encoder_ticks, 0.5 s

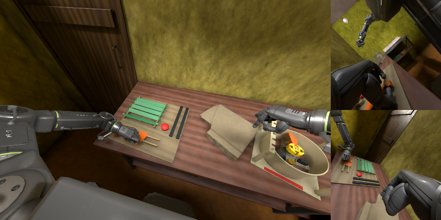R joints -6 124 -9 129 -2 18 109, 416 -227 1082, 9 29 -95, 67 69 27, 0, tips 18 37 68, 14 40 105, 5 37 63, -9 34 55, -19 32 50. L joints 70 68 -116 92 -14 57 52, 357 238 830, -6 -48 -87, 10 87 -48, 14, tips 14 -20 91, 14 -58 91, 5 -36 62, -8 -34 55, -18 -33 50. Torso joints 746. Base. Head 14 49. Camera 129 19 1413, 64 16 -75, 24 -97 0
1979,3458,1948,3521,2028,2248,3287,0,18,37,68,14,40,105,5,37,63,-9,34,55,-19,32,50,2842,2821,727,3091,1885,2692,2637,14,14,-20,91,14,-58,91,5,-36,62,-8,-34,55,-18,-33,50,746,0,0,2048,2209,2602

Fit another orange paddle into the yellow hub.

1979,3458,1948,3521,2028,2248,3287,0,18,37,68,14,40,105,5,37,63,-8,34,56,-19,32,51,2828,2808,729,3083,1891,2682,2626,10,14,-24,91,14,-54,91,5,-37,62,-8,-34,55,-18,-33,50,746,0,0,2048,2209,2602
